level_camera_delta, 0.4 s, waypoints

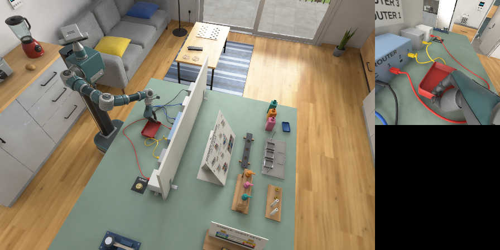R -269 1398 1091, 38 91 -15, -37 0 -93, 0, tips 17 39 124, 24 51 126, 9 51 125, -10 43 55, -22 42 51. Base. Camera 2289, -1 80 60, 100 1 0

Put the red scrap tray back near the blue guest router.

R499514494500499500500t504523490i498491497m497489493r500500500l500500500
